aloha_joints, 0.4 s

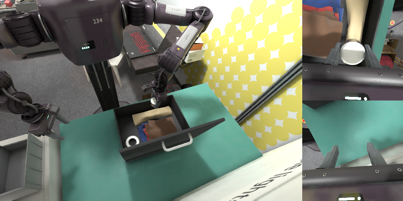R joints 105 80 -104 131 -73 6 75, 376 -240 262, 11 26 -96, 92 -39 0, 62. L joints 87 63 -104 125 -71 -6 54, 356 205 168, -2 -13 -99, -99 11 0, 48. Torso joints 807. Base. Camera 750 -56 848, -50 30 -82, 45 89 6
[1.520, 1.107, -1.809, 2.187, -1.241, -0.105, 0.942, 0.44, 1.827, 1.391, -1.812, 2.294, -1.275, 0.112, 1.317, 0.57, 0.807, 0.000, 0.000, 0.000]

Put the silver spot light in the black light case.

[1.508, 0.832, -1.792, 2.145, -1.238, -0.128, 1.158, 0.35, 1.833, 1.394, -1.808, 2.296, -1.281, 0.119, 1.320, 0.57, 0.804, 0.000, 0.000, 0.000]
